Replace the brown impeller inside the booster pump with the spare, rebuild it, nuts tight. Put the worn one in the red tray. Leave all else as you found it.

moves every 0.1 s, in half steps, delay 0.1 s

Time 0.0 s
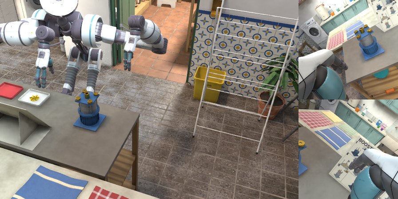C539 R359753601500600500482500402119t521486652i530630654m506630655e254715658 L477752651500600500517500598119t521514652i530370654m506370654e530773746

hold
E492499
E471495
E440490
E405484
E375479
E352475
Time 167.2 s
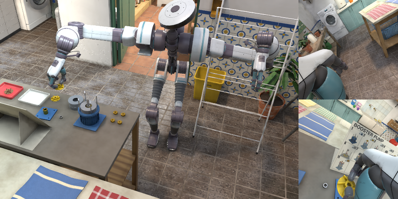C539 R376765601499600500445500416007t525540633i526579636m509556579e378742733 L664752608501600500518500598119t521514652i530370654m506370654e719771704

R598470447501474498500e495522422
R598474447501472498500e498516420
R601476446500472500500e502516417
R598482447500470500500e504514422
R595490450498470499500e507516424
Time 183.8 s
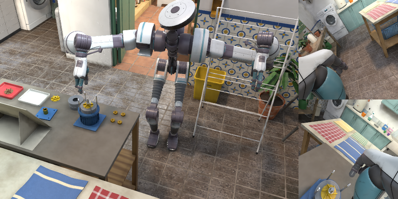C539 R413753584500600500483500401046t521513651i521602652m509554593e379753702 L664752608500600500518500598119t521514652i530370654m506370654e719772703

R435542586t501489501i500512501
R437560585t500488500i500511500
R443572577t500488500i500511500
R449584571t499490500i500509500e521442632
R456594561t499495500
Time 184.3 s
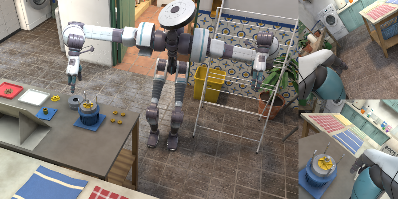C539 R398766605499600500483500401074t522494653i521621654m509554593e379742735 L664752608500600500518500598119t521514652i530370654m506370654e719772703

R461600550t499500500
R471600537t500501500
R483590523
R492572512
R497552505
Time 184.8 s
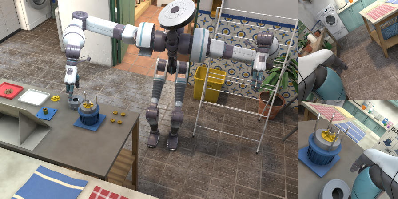C539 R391789615500600500483500401077t521492653i521624654m509554593e383732754 L664752608500600500518500598119t521514652i530370654m506370654e719772703

R499532502
hold
R500504500
hold
hold
R500518500
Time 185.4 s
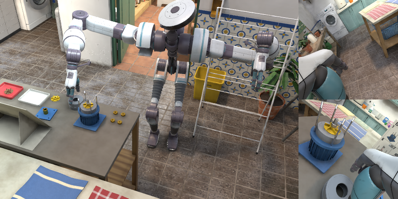C539 R391795615500600500483500401077t521492653i521624654m509554593e384731754 L664752608500600500518500598119t521514652i530370654m506370654e719772703

R503534499
R503540499
R500530500
R499518502
hold
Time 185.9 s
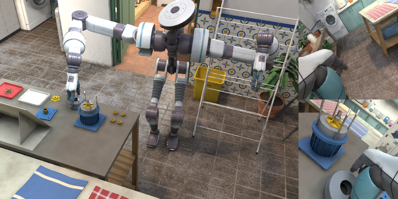C539 R391802615499600500483500401078t521491653i521624654m509554593e383731753 L664752608500600500518500598119t521514652i530370654m506370654e719772703

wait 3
Rt500504500i500495500
Rt500505500i500494500
Rt500505500i500495500
Rt500505500i500495500
Rt500505500i500495500
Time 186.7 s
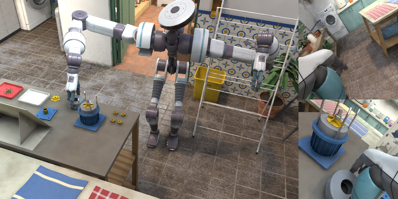C539 R391802615499600500483500401069t521497653i521618655m509554593e383731753 L664752608500600500518500598119t521514652i530370654m506370654e719772703

Rt500505500i500495500
Rt500504500i500495500
Rt500502500i500497500
Rt500507501i500492501m500500498
Rt500513501i501487501m500499496
Rt500515501i501486501
R500496500t500516501i501485501m500500496
R500484500m500500496e500506504
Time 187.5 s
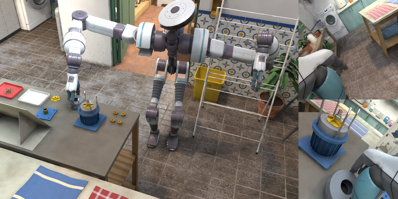C539 R391802615499600500483500401061t521502653i521612655m509554590e383731753 L664752608500600500518500598119t521514652i530370654m506370654e719772703

R501462498m500500496
R502434496t501515500m500500496
R504406495
R507390490500502500500i501485500m500500496
R512386484500504500500
